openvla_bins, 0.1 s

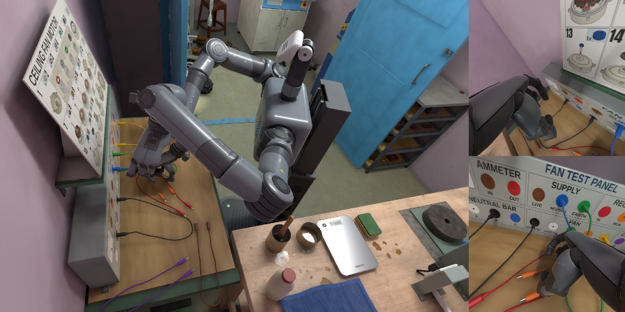R -295 102 1030, -13 89 43, -99 -8 -13, 18, tips 17 22 108, 26 70 109, 6 44 75, -13 41 66. L -265 29 742, -35 48 80, 18 -81 56, 18, tips 17 -22 108, 26 -70 109, 6 -44 75, -13 -40 67. Base. Camera 951, 16 -66 -74

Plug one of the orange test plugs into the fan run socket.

128 132 132 132 121 118 49 128 128 128 128 128 128 128 128 128 128 128 128 128 128 128 128 128 128 48 128 128 128 128 128 128 128 128 128 128 128 128 128 128 128
